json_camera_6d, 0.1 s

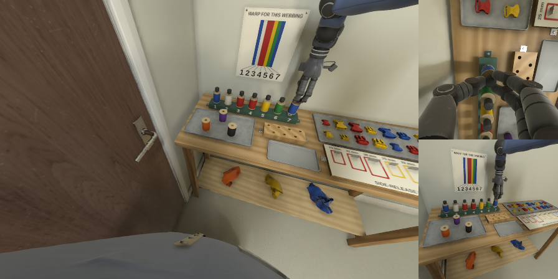R 435 -206 704, 2 70 71, -31 68 -66, 10, tips 0 -16 175, 15 17 177, -15 16 177. Base. Camera 541, 0 -65 -76
{"arm": {"position": [0.435, -0.206, 0.704], "rotation": [0.951, 0.202, -0.233, -0.307, 0.683, -0.662], "gripper": 0.010, "thumb": [0.000, -0.016, 0.175], "index": [0.015, 0.017, 0.177], "middle": [-0.015, 0.016, 0.177]}, "base": [0.000, 0.000, 0.000]}

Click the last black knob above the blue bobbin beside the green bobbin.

{"arm": {"position": [0.436, -0.202, 0.708], "rotation": [0.951, 0.202, -0.234, -0.307, 0.683, -0.662], "gripper": 0.000, "thumb": [0.000, 0.002, 0.167], "index": [0.015, 0.001, 0.171], "middle": [-0.015, 0.001, 0.171]}, "base": [0.000, 0.000, 0.000]}
